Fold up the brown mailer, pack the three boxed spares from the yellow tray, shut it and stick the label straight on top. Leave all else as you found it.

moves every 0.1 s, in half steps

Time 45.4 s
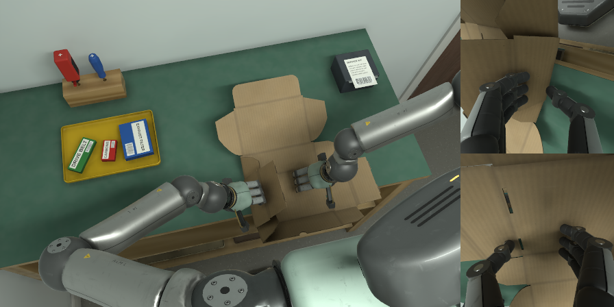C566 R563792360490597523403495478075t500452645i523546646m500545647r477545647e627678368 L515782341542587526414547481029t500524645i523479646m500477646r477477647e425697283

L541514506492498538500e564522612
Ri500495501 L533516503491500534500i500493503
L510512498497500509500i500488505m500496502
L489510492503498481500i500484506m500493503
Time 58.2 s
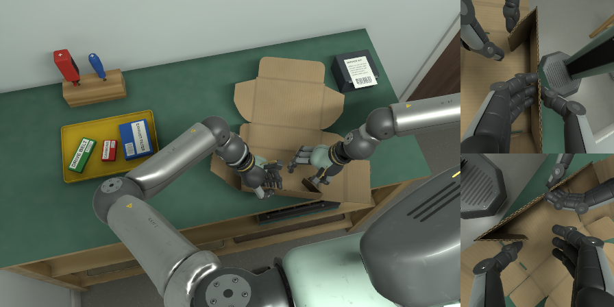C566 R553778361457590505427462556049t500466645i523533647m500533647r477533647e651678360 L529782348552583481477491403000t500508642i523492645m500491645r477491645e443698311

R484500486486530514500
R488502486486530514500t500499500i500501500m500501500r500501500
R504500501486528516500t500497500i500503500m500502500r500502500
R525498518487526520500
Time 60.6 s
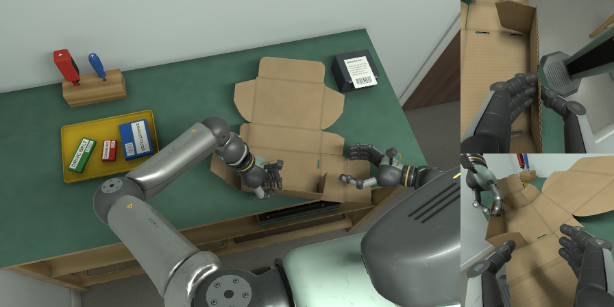C566 R588779366415538535543513589074t500453645i523545647m500545647r477545647e689688320 L529782348552583480477491403000t500508642i523492645m500491645r477491645e443698311

R524492496488528516500
R523494494488526516500 Lt500480488i500509496r500509497
R514496498494516511500
R502496500499506504500
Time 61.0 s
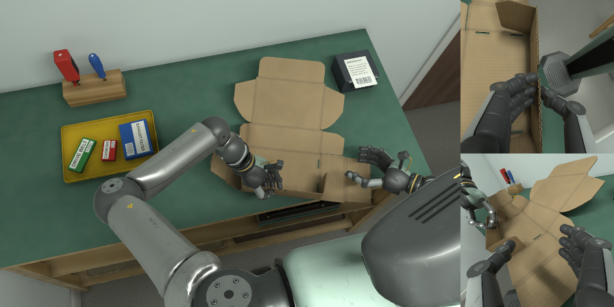C566 R593777365419533549557526578074t500453645i523545647m500545647r477545647e690690317 L529782348552583480477491403000t500508642i523492645m500491645r477491645e443698311

R498498498
hold
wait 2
R498498498
R496498499
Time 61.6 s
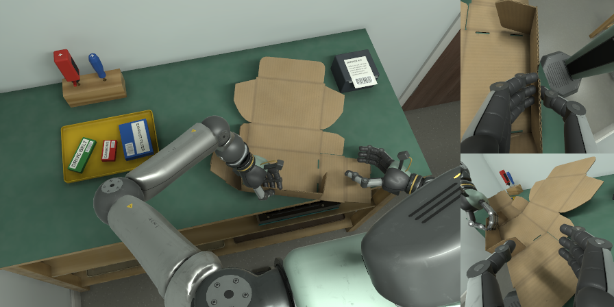C566 R593777366419532550558526577074t500453645i523545647m500545647r477545647e690690317 L529782348552583480477491403000t500508642i523492645m500491645r477491645e443698311

hold
hold
hold
R502500536489504508500
R503504570480506517500
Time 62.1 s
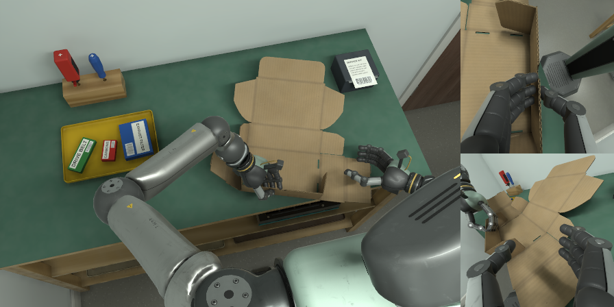C566 R593777369419532550558530575074t500453645i523545647m500545647r477545647e689691318 L529782348552583481477491403000t500508642i523492645m500491645r477491646e443698311

R502504564482506515500 L500500498498502500500
R500502540487504510500
R501500530491504507500e497516494
R498500525493502507500e502526473
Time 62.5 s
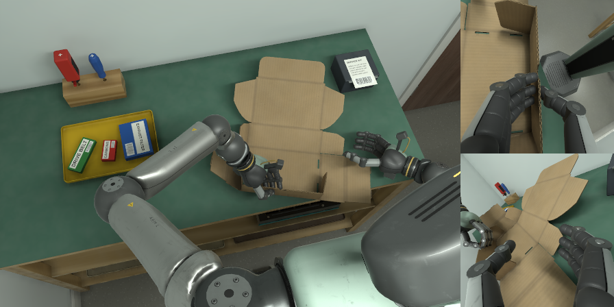C566 R593778380418529549557544569074t500453645i523545647m500545647r477545647e687694320 L529782348551583480477491403000t500508642i523492645m500491645r477491646e443698311

R502500524493502507500e502534463
R502500528493504507500e500534462
R503500536491504507500e494544460
R503498544489504508500e488548463
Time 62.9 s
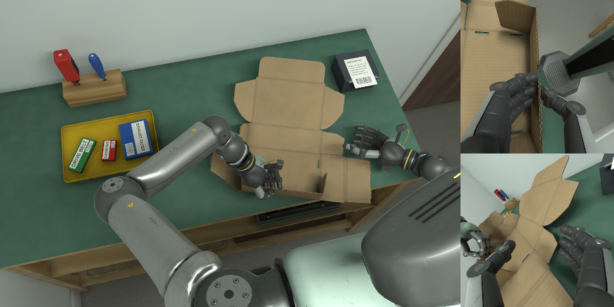C566 R594779386417528549556550566074t500453645i523545647m500545647r477545647e687702311 L529782348551583480477491403000t500508642i523492645m500491645r477491646e443698311

R503498548487506510500e481552469
R504498550488506512500e473552480
R504502566484508515500e458564488
R503502585480508517500e442572505
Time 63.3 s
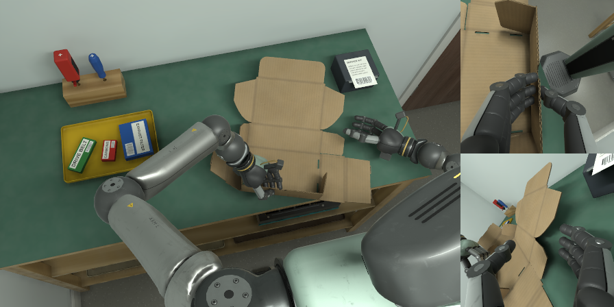C566 R595779399417525550553563556074t500453645i523545647m500545647r477545647e681714306 L529782348551583480477491403000t500508642i523492645m500491645r477491646e443698311

R494502590480508517500e429568527
R479502586486504512500e422554548
R458504571493494505500e421536567
R439502554498484500500e423518581
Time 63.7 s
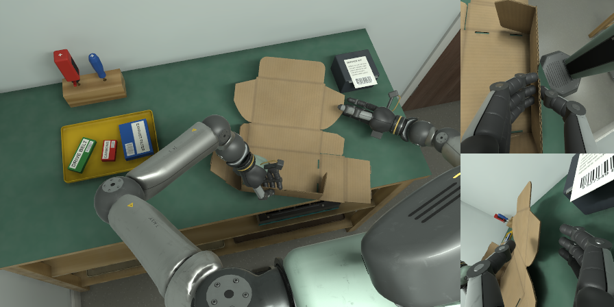C566 R590781417415522549547574548074t500453645i523545647m500545647r477545647e665726315 L529782348551583480477491403000t500508642i523492645m500491645r477491646e443698311

R426500534500476498500e427500588
R425496515502470498500e433484589
R445474486507478493500e479490534
R475456457514492488500e535502462
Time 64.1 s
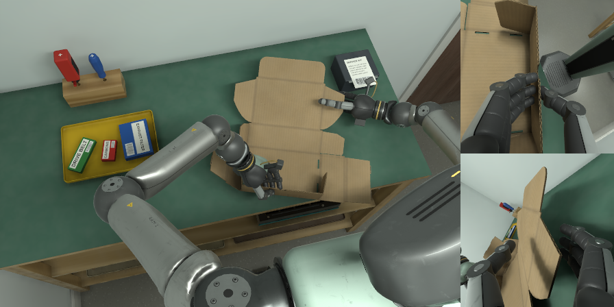C566 R576780422408522534538574556074t500453645i523545647m500545647r477545647e654725329 L529782348551583480477491403000t500508642i523492645m500491645r477491646e443698311

R492456434522498485500
R494462432526498486500
R488474435526496486500
R486486437528494486500t500498500i500501500m500501500r500501500
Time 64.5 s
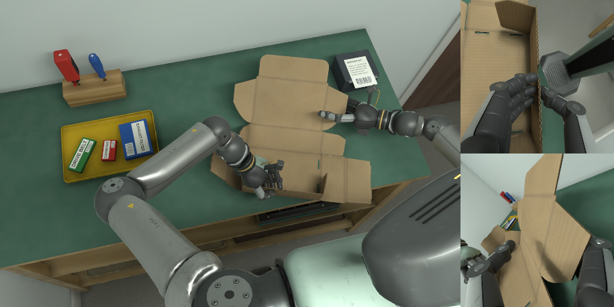C566 R573771407411527536545556570074t500453645i523546646m500545647r477545647e666726314 L529782347551583480477491403000t500508642i523492645m500491645r477491646e443698311

R488492445525494490500t500495500i500505500m500505500r500505500
R490494449519492495500t500492500i500509500m500508500r500508500
R493494455514488498500t500491500i500512500m500509500r500509500
R494494458512488500500i500510500
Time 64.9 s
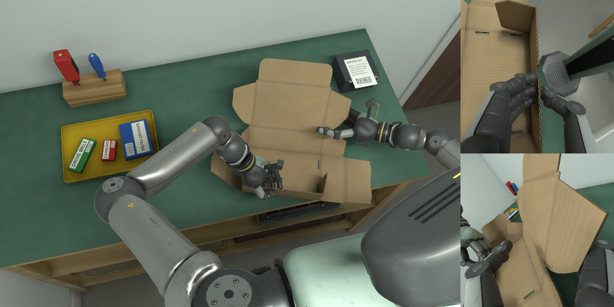C566 R572770396410527534543542580087t500447645i523555647m500552647r477552647e671725308 L529782348551583480477491403000t500508642i523492645m500491645r477491646e443698311

R494498462510488502500
R494498462510488502500t500500499i500499500m500499500r500499500
R494500462512488500500t500497500i500501500m500502500r500502500
R492502463512488502500t500493500i500504500m500506500r500506500 Lt500480487m500507497r500508497
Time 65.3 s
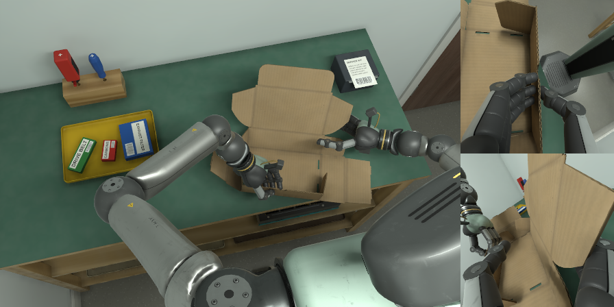C566 R571770388407523528535535587092t500444645i523560646m500554647r477554647e673723306 L529782348551583480477491403000t500508642i523492645m500491645r477491646e443698311

R495504464510488502500t500490501i500509500m500510500r500510500
R495506464510488502500t500497500i500501500m500501500r500501500
R494510462512486502500t500498500i500501500m500501500r500501500
R494514460515486504500t500496500i500502500m500504500r500504500
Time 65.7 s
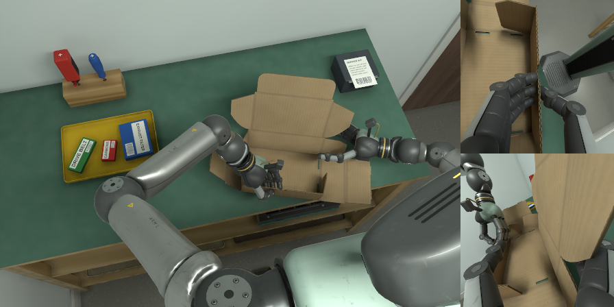C566 R570771381404520521527529592105t500438645i523565646m500560647r477560647e674723305 L529782348551583480477491403000t500508642i523492645m500491645r477491646e443698311

R493526457515486508500t500494500i500505500m500506500r500506500
R491536453516486510500
R493528467511490506500r500502500
R496512484i500498501
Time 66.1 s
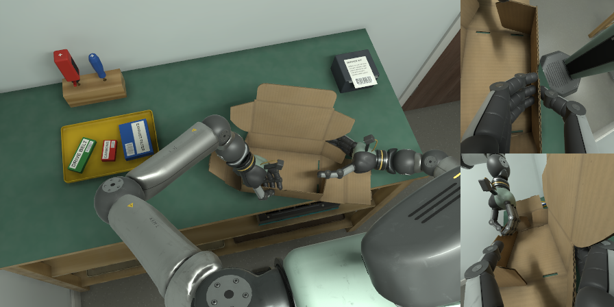C566 R569777372402513513515519597116t500432645i523571646m500566647r477566647e672725305 L529782348551583480477491403000t500507642i523492645m500491645r477491646e443698311

Ri500497501
Ri500496501
hold
Ri500496501 L500500502496500501500
L503502504490500502500
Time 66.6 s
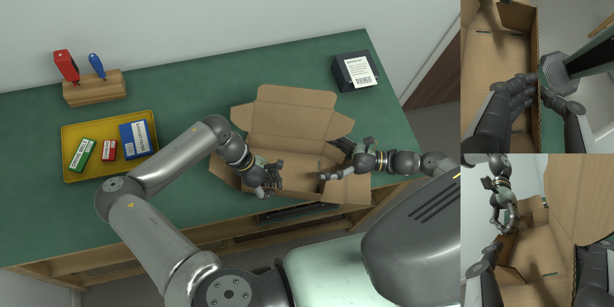C566 R569778372402512513515518597116t500432645i523568646m500566647r477567647e672725305 L529782348551583479477490403000t500507642i523492645m500491645r477491646e444698312

Rr500499500 L503502506486500502500
Ri500497501 L503500504486500500500
Ri500497500r500499499 L502500502
Rr500500499
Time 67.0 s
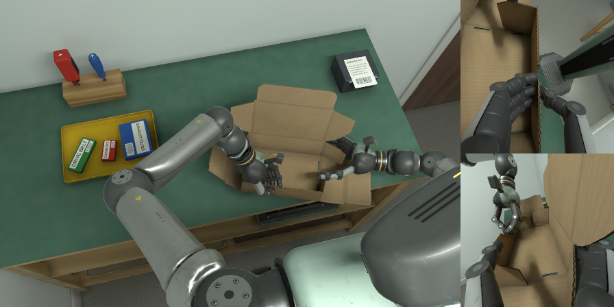C566 R569778372402512513515519597117t500432645i523566647m500566647r477566647e672725305 L529782349551582472477482404000t500507641i523492645m500491645r477491646e447698315

hold
hold
R499500492504502499500
R498504488510504498500i500500501
R498506488514502498500
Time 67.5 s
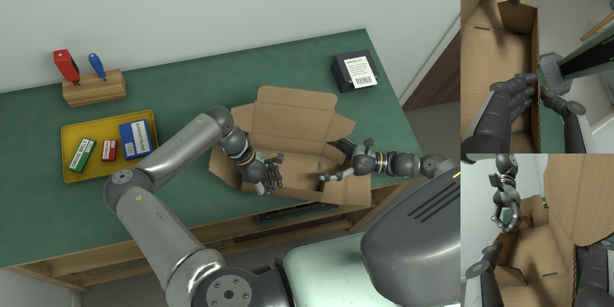C566 R568778371402512514516515598116t500432645i523566646m500566647r477566646e672725304 L529782349550582472477482404000t500507641i523492645m500491645r477491646e447698315

R499506492514502498500r500500501
R499508494512502498500
R497508494512500498500i500499500r500500501
R497504496508500499500e499498508
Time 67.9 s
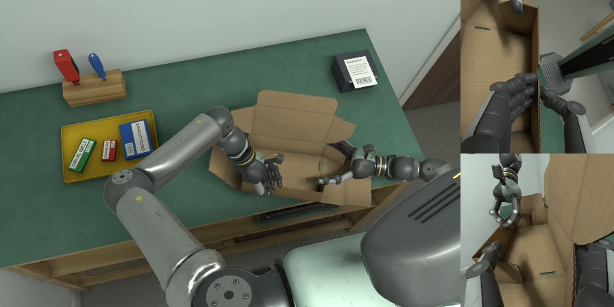C566 R568780370402512516516505598116t500432645i523567647m500566647r477567647e672725303 L529782349550582472477482404000t500507641i523492645m500491645r477491646e447698315

hold
hold
R500502498504500499500
R500502498506500499500
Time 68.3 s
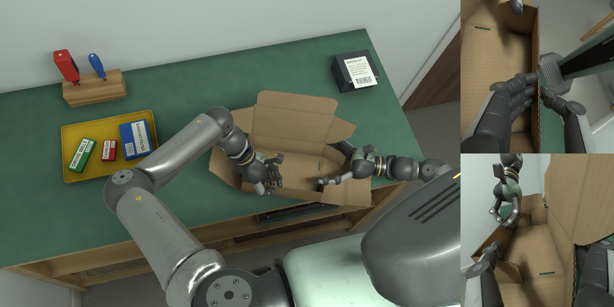C566 R568780370402512516516505599116t500432645i523567646m500566647r477567647e672724304 L529782349550582472477482404000t500507641i523492645m500491645r477491646e447698315

hold
R500504498
Rt500500499i500498501
hold
Lt500484491i500507497m500505499r500506498
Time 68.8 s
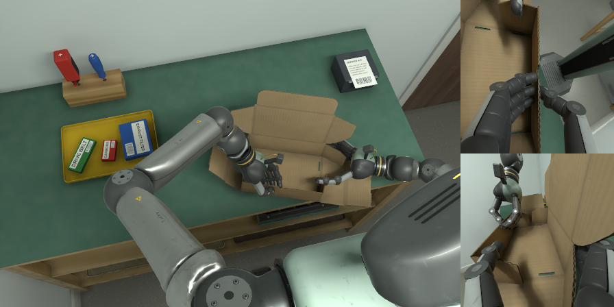C566 R568780370402511516516504599116t500432645i523566647m500566647r477567647e672724304 L529782349550582472477482404000t500507641i523492645m500491645r477491646e447698315

Lt500494497i500502499m500502499r500502499
Lt500501500i500499500m500499500r500499500
Rr500499499
Li500499500m500499500r500499500
L502500498t500500499i500499500m500499500r500499500
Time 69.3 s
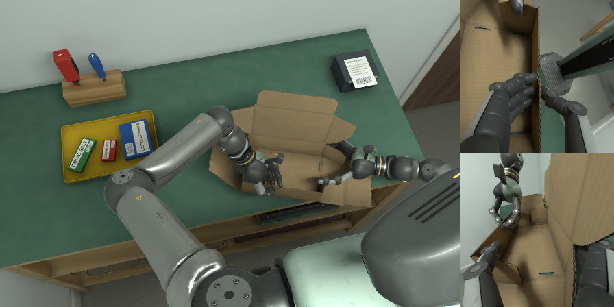C566 R568780370402511516516504599116t500432644i523566647m500566647r477565646e672724304 L529782349550582472477481404002t500510642i523491645m500490645r477489646e447698316

Ri500499500 Lt500502500i500497500m500497500r500497500
Rt500500501 Lt500508501i500492500m500494500r500493500
Lt500511503i500492501m500493501r500493501
Rr500501501
L498494498502500500500t500505502i500497501m500496501
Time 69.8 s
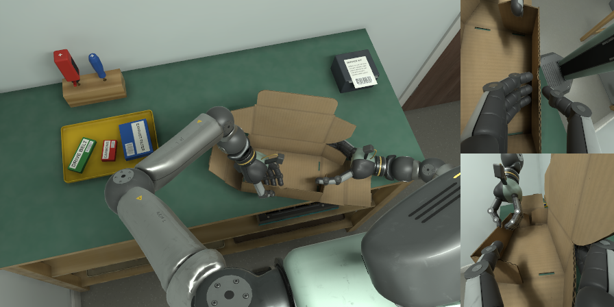C566 R568780370402511516516504599117t500431645i523566647m500566647r477566646e672724304 L529782349551582472477481404017t500518644i523483646m500483646r477482646e448698316

L489468496514496496500t500503501i500497501m500496501r500497500
L479440495525490492500i500497500
L471430492531492489500t500502500
L468440491529498490500
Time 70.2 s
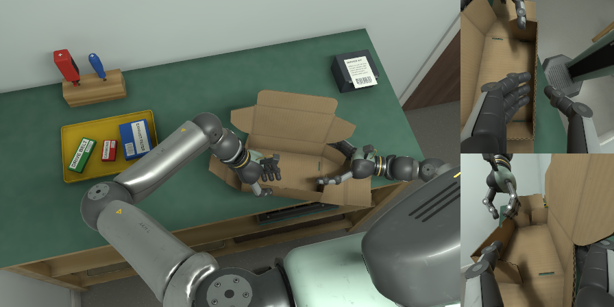C566 R568780370402511516516504599117t500431645i523566646m500566647r477567647e672724304 L526772349556582487481498402023t500521645i523480646m500480647r477480646e436695305

Rt500501500 L469456493527506494500
Rt500501500 L467468495526516496500
L465476495526522498500e471472470
Rr500499500 L463482494524526500500
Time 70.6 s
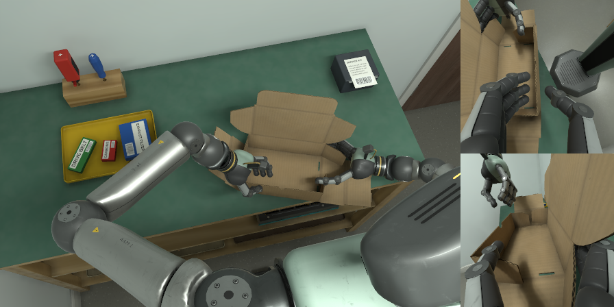C566 R568780370402511516516504599116t500432645i523566646m500566647r477567647e672725304 L518764348558581498471518406024t500522645i523479646m500480647r477479646e427690295

L463484494524526500500
L463484494524526500500
L461484494524528500500
L461484496524528500500
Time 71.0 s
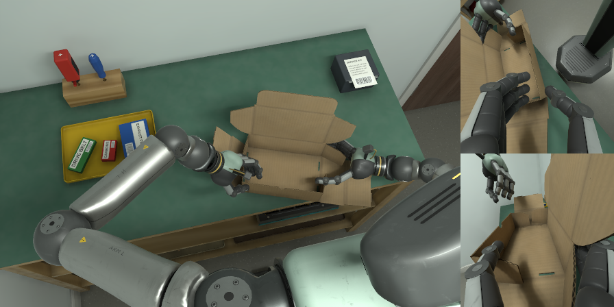C566 R568780370402511516516504599116t500432645i523566646m500566647r477566647e672725304 L511761347558582501455533417024t500522645i523479646m500480647r477479646e423685289

L460486500524526500500
L454488505524526500500
L448490514524526500500
Rr500501499 L444492521524526500500
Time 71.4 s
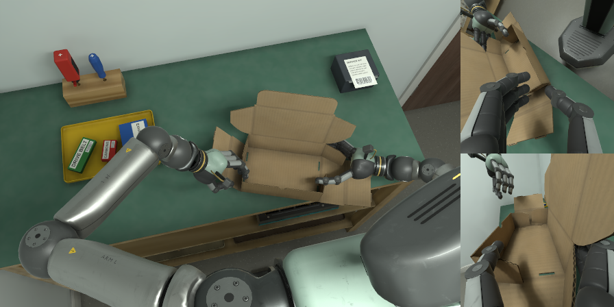C566 R568780370402511516516504599116t500432645i523566646m500566647r477566647e672725304 L502758348558581504440547435024t500522645i523479646m500480647r477479646e420681283

L441496525524526500500
L436496528526528500500
L436496530524528500500
L436498532524526500500
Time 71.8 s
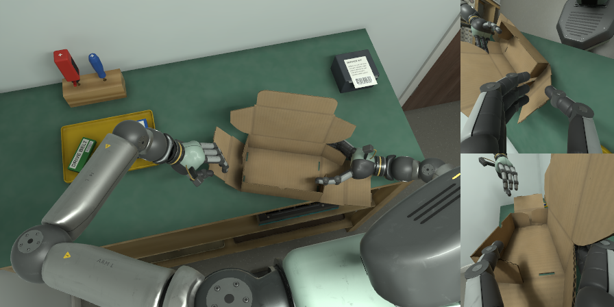C566 R568780370402511516516504599116t500432645i523566646m500566647r477567646e672725304 L488757354560580507429557458024t500522645i523479646m500480647r477479646e418679281

L438500532526526500500
L444504533527526502500e503490518
Rr500500501 L457520539525528502500
L475538546525528502500
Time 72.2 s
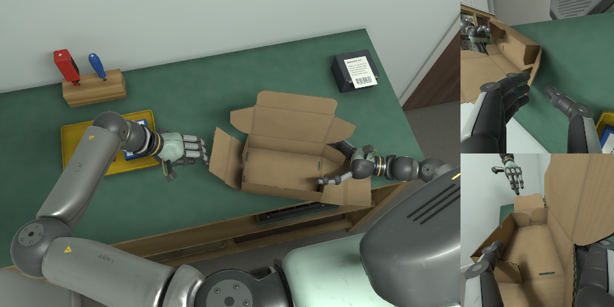C566 R568780370402512516516504599116t500432645i523566646m500566647r477567646e672724304 L475759363562578510423562488024t500522645i523479646m500480647r477479646e419678285

Rr500499501 L494558552526526500500
L504562552524524500500
L505540532514514502500
Rr500499500 L503512508
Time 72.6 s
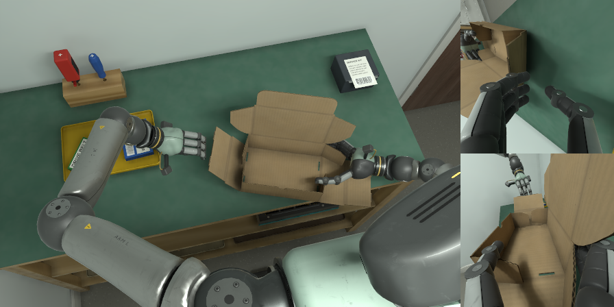C566 R568780370402512516516504599116t500432645i523566646m500566647r477567647e672724304 L474770373564576511423563511024t500522645i523479646m500480647r477479646e425683296

hold
Ri500500501
hold
Ri500499501
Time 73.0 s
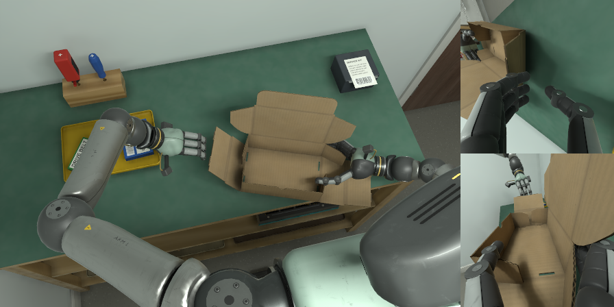C566 R568780370402512516516504599116t500432645i523568647m500566647r477566647e672724304 L474771373563577512423562511024t500522645i523479646m500480647r477479646e425683295

L516498496500500498500
L540494484499500496500
Ri500497501 L557488479499500492500
L564482482498500490500
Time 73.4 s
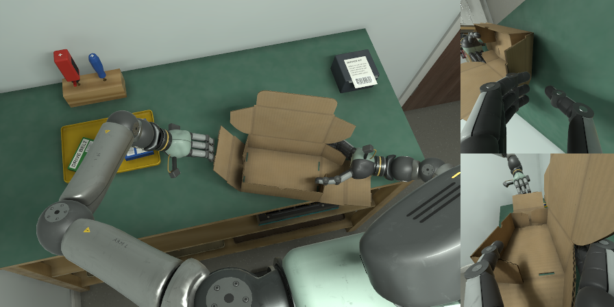C566 R568780370402511516516504599116t500432645i523567647m500566647r477566647e672724304 L482770371566574511425565511024t500522645i523480646m500480647r477479646e425684293

L567482488498500490500
Rr500501499 L573486489500500488500
Ri500498500 L561496491500498488500t500504500i500496500m500496500r500496500
Ri500498500 L546504495498498488500t500508500i500492500m500493500r500493500e509516507
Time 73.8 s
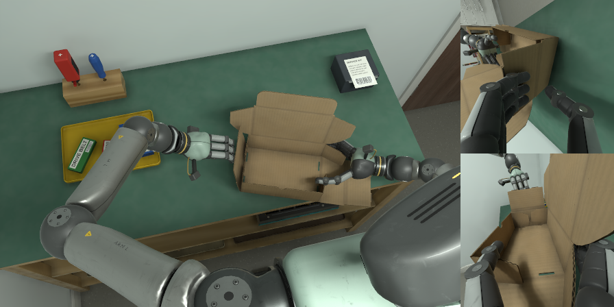C566 R568780370402511516516504599116t500432645i523566647m500566647r477566646e672724304 L496767369572569511430571510026t500523645i523479646m500479647r477479646e425688292

L533510501498498490500i500491500m500493500e510512511
Rt500500499 L531512501501500492500i500492500
Ri500499500 L528512500499502494500t500499500i500498500m500501500r500501500
Rr500500501 L526510500497504494500i500501501
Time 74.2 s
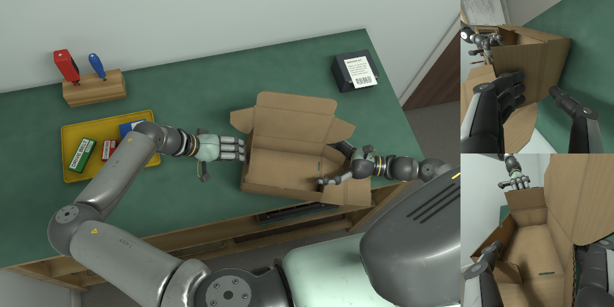C566 R568780370402512516516504599116t500432644i523565647m500566647r477567646e672725304 L503770369576564510435575509038t500529645i523471646m500473647r477473646e427690295

Rt500499500 L524510500493506497500i500502501
L522512501490512500500i500502501
Rt500502501m500498500 L520514499490514500500t500497500m500503500r500503500
R501504496t500507502i500497501r500497501 L516516498491510497500t500500501m500501500r500499500
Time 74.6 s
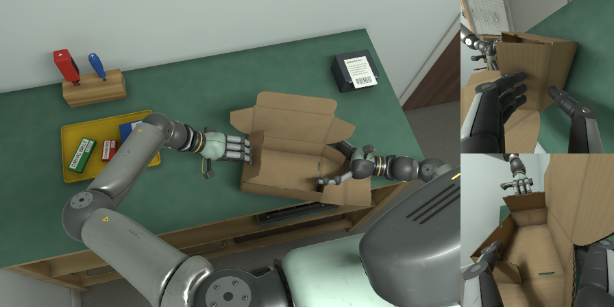C566 R568780370402511516516504599116t500432645i523565647m500566647r477567647e672725304 L508772369578563500437577509033t500526645i523473647m500475647r477475646e432692302

Rt500514502i500494501m500495501r500493501 L512516498493506497500t500494498i500504499m500504499r500503499
R501502494t500519503i500491502m500493502r500490502 L506516497497502494500t500487496i500508498m500507498r500507498
Rt500515502r500493501 L501516496499500494500t500483494i500511497m500509497r500509498
Rt500509501i500494501m500495501 L501514496499500496500i500510498m500507498
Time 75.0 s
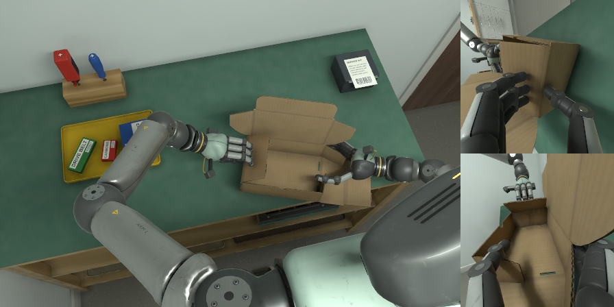C566 R568780369402512516516504599097t500446647i523560648m500561648r477560648e673724303 L509775369580560496441580508019t500518642i523476646m500481645r477481645e436694306

R500504498504500499500t500502500i500497500m500498500r500498500 L504512497499500496500t500495499i500505499m500502500r500501500
Rt500498500i500498500m500499500r500500499 L504512497499500496500t500502501i500501500m500498501r500497501
Rt500496499i500500499m500501499r500501499 L505512495t500506502i500499501m500497501r500495501
Rt500495499m500501499r500501500 L503514495502500498500i500499501r500496501
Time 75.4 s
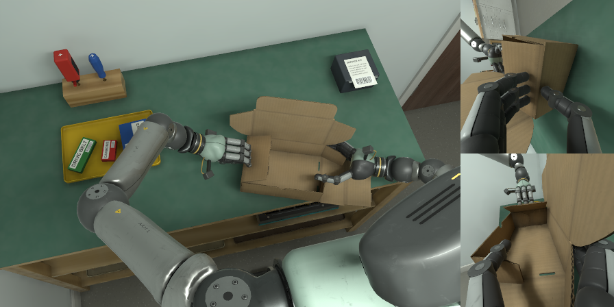C566 R568780370402511516517503599098t500445647i523560647m500561648r477560647e673725303 L508777369582557495443582507017t500516642i523478646m500481645r477481645e437695306

Rt500495499i500501500m500502499r500502500 L502514498
Rt500495499 L501514496500500498500
L499514496
Rt500496499m500501500 L499516496
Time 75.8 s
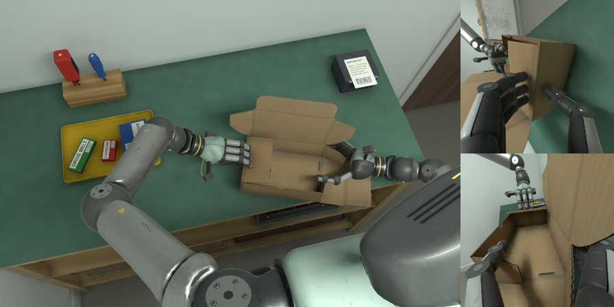C566 R568780370402511516516503599102t500442646i523562647m500562647r477562647e673725303 L508779370583555495445583508024t500520643i523476647m500478646r477479646e438696307

Rt500496499m500501500r500501500 L499518496
Rm500501500 L499520496
Ri500501500 L499520496
Rt500496500
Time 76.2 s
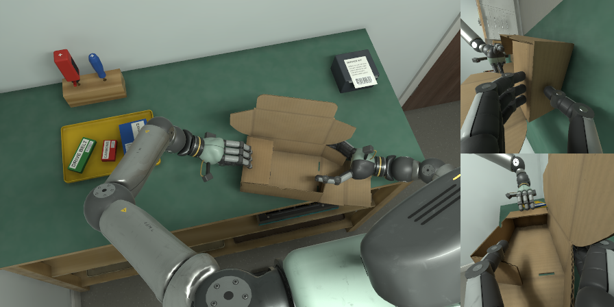C566 R568780370402511516516503599104t500441646i523562647m500563647r477563647e672725304 L508780370584554495446584508028t500520643i523472647m500474646r477475646e439697308

hold
Rt500496499
hold
hold
hold
